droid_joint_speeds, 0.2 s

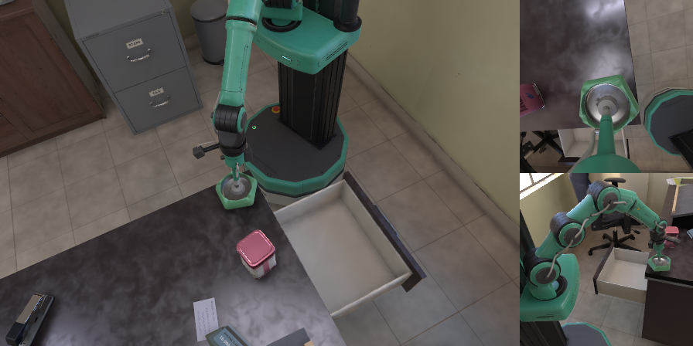R joints -30 49 2 83 0 35 -125, 552 288 776, 17 10 -98, -41 -90 -17, 0. Torso joints 614. Camera 804 737 1670, -32 -43 -84, -71 70 -8

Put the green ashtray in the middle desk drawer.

[-0.24, -0.36, -0.01, 0.25, -0.07, 0.10, 0.24, 1.00, -0.001]
